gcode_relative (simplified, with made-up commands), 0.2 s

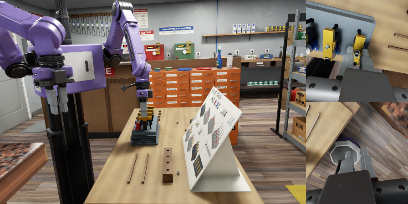R 579 -247 309, 0 0 -100, 8 -100 0, 18. L 434 182 163, 0 0 -100, 73 -69 0, 17. Base. Camera 1235 -448 474, -74 63 -25, 66 75 -5

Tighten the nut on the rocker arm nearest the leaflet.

T2 G91 G1 X0.2 Y-0.5 Z-0.1 A-0.2 B-0.1 C0.4 S16.6
